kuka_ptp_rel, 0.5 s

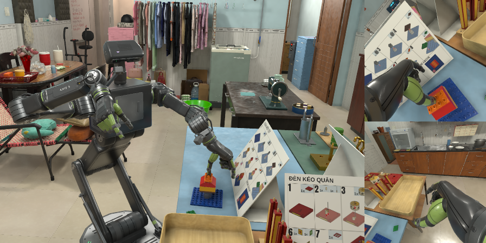R joints 118 66 -86 112 68 -83 110, 527 -296 352, 50 41 -76, 64 -77 0, 54, tips 15 0 124, 14 94 125, 7 43 74, -10 40 66, -21 39 60. L joints 79 2 -62 55 27 -97 74, 658 59 121, 0 0 -100, -82 -57 0, 54, tips 15 1 124, 15 -94 125, 6 -43 74, -10 -40 66, -22 -39 59. Torso joints 345. Base. Camera 1384 -833 739, -69 64 -33, 67 74 3

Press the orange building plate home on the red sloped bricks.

R: GRIP(53.6)
L: PTP_REL {A1 -0.51, A2 0.26, A3 -0.08, A4 0.19, A5 -0.21, A6 0.37, A7 0.10}
L: GRIP(54.1)
